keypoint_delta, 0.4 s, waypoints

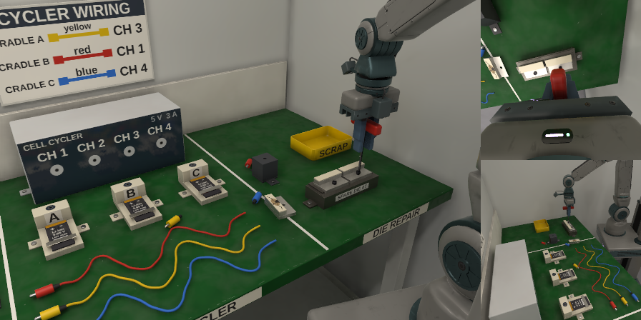R 257 376 759, 0 100 1, 91 0 41, 17. Camera 489, -1 47 88, 100 2 0

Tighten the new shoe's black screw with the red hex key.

R501500502528500494471500503
